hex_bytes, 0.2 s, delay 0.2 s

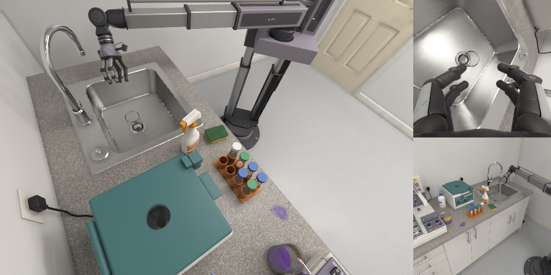R -343 616 701, 25 76 -60, -24 -55 -80, 55, tips 19 -36 147, 18 36 146, -18 36 146, -18 -36 146. Camera 1622, 9 83 55, 99 -11 0

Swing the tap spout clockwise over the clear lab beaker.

7C18166E36F884C9758EB800800800800800800800800800800800800
